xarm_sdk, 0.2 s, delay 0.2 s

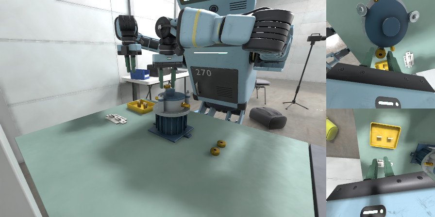R 429 -297 221, -1 0 -100, -30 95 0, 18. L 440 -51 179, 0 -1 -100, 82 -57 1, 38. Base. Camera 915 335 311, -71 -61 -36, -65 76 -1
right.set_servo_cartesian([429.1, -297.2, 221.5, 179.9, -0.3, -162.5])
right.set_gripper_position(137)
left.set_servo_cartesian([440.5, -50.6, 179.2, 179.5, 0.3, 55.3])
left.set_gripper_position(290)
base.move(0.0, 0.0, 0.0)

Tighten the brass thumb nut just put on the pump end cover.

right.set_servo_cartesian([429.1, -297.2, 221.3, 179.9, -0.4, -162.5])
left.set_servo_cartesian([440.3, -51.1, 179.4, 179.5, 0.2, 50.4])
left.set_gripper_position(153)
base.move(0.0, -0.1, 0.0)
